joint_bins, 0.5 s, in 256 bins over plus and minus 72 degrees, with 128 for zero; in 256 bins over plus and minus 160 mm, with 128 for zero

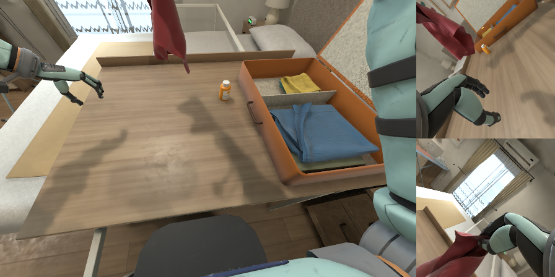R joints 138 29 -92 47 109 -69 62, 673 40 414, 37 8 -93, 90 19 38, 0, tips 12 36 103, 18 45 105, 4 45 104. L joints 123 83 -120 91 163 -55 -43, 554 290 133, 2 -3 -100, -47 88 -4, 44, tips 12 -11 105, 18 -67 106, 4 -68 105. Torso joints 192. Base. Head -9 46. Camera 170 -10 430, 54 -11 -83, -15 -99 3

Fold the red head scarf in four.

134 127 118 135 129 124 146 1 128 128 128 128 128 128 128 128 128 98 129 168 123 129 113 147 138 128 128 128 128 128 128 128 128 128 128 128 128 128 128 128
